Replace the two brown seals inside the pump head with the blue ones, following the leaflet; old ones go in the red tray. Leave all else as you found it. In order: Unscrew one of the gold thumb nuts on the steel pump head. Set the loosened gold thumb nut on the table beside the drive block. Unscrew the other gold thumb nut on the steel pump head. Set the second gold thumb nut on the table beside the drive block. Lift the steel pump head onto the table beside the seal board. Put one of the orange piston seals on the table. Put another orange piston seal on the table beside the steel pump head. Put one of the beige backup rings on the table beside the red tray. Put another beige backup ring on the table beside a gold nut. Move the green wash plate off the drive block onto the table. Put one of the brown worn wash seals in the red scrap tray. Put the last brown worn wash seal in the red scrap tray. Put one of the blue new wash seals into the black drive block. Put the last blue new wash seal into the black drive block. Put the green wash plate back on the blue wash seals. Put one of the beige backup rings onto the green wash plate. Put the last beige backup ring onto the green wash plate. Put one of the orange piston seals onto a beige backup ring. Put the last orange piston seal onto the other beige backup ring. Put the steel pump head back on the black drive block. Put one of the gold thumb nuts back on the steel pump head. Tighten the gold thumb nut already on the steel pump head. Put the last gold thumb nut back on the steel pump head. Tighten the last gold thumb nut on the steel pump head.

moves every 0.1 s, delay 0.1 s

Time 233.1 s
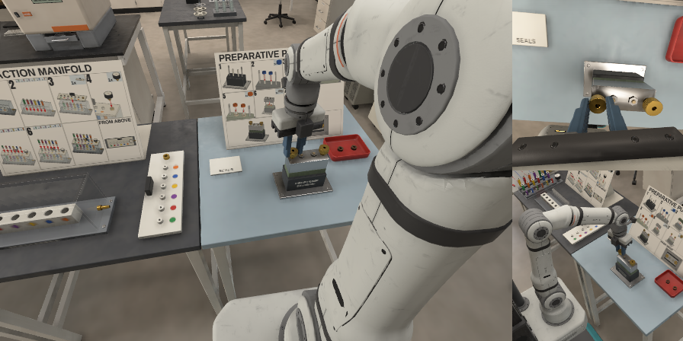C547 R521609364500600500594500534024e530514279

hold
hold
R500500500500487499500
R500500500500463499500
R500500500500445500500
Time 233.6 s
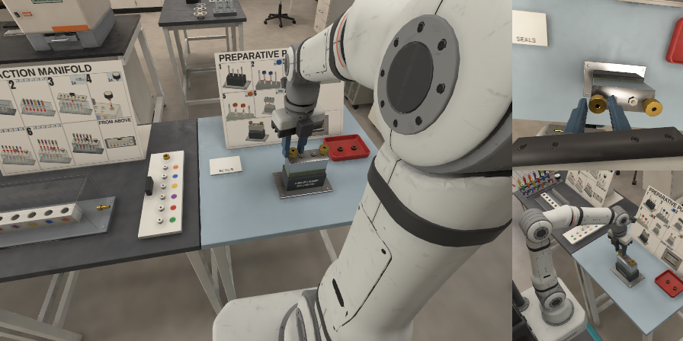C547 R521610364500600500589500546031e530514279

R500499500500439500500
R500499500499438500500
R500500500499438500500
R500500500499438500500
R501500500500438500500
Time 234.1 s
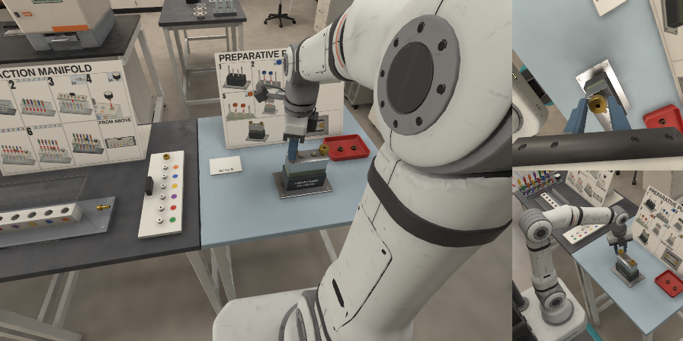C547 R521610364500600500501500600031e530514279

R500500500500438500500
R500500500499438500500
R500500500499438500500
R500500500499438500500
R500500500500438500500
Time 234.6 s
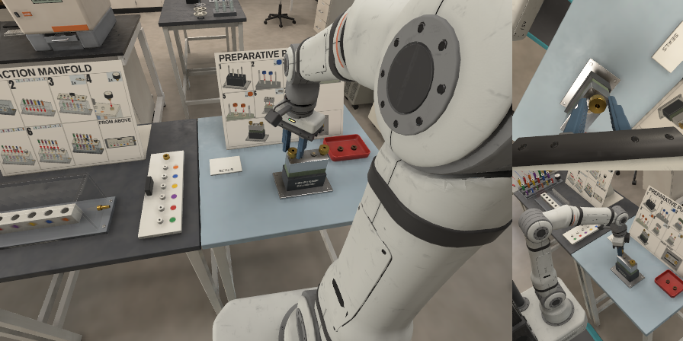C547 R521610364500600500411500545031e530514279

R500499500500438500500
R500499500499438500500
R500500500499438500500
R500501500500438500500
R500500499500438500500
